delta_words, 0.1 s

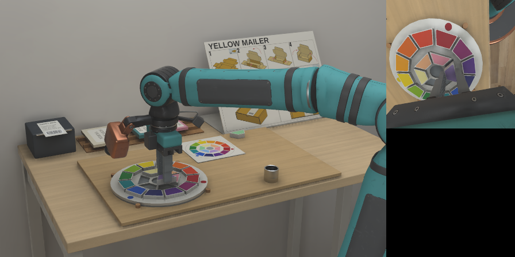R -70 611 1285, 0 100 0, 43 0 -90, 24. Camera 667, 0 36 93, 100 0 0

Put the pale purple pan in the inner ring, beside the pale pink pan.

R right 1 down 6 close 24
